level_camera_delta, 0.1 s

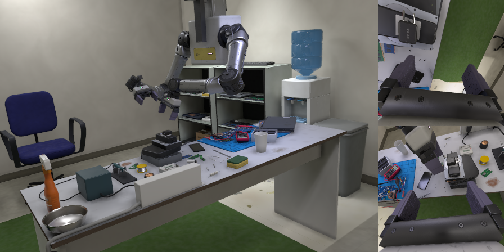R -255 294 1886, 56 52 -64, -77 5 -64, 94. L -147 366 1775, -39 92 5, -60 -30 74, 94. Base. Camera 1338, -2 24 97, 100 7 0

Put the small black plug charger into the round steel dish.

R500500500 L503499473483502497500
